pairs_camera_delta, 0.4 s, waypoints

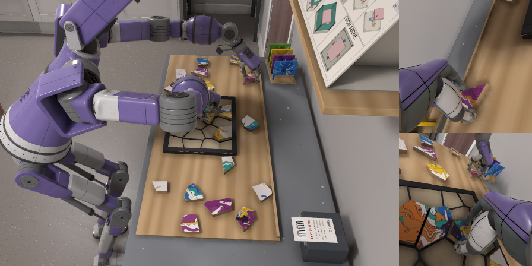R 31 -72 1437, 1 72 70, 68 -52 52, 25, tips 15 18 124, 15 71 125, 6 45 62, -10 43 56. L 224 -244 1642, 15 57 81, -77 -44 46, 28, tips 15 -17 125, 15 -76 126, 6 -44 74, -10 -40 66. Base. Camera 986, 0 -72 -69

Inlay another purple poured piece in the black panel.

R: position x=+0 y=+3 z=+3 grip=-15 thumb thumb_x=+1 thumb_y=+11 thumb_z=-2 index index_x=+1 index_y=-12 index_z=-2 middle middle_x=+0 middle_y=-1 middle_z=+1 ring ring_x=+0 ring_y=+0 ring_z=+0 | L: position x=+0 y=+1 z=+1 rotation rx=+0.0 ry=+0.0 rz=-0.3 grip=-17 thumb thumb_x=+1 thumb_y=-7 thumb_z=-1 index index_x=+1 index_y=+10 index_z=-1 middle middle_x=+0 middle_y=+0 middle_z=-2 ring ring_x=+0 ring_y=+0 ring_z=-2 | base forward=+0 left=-1 turn_left=+0.0
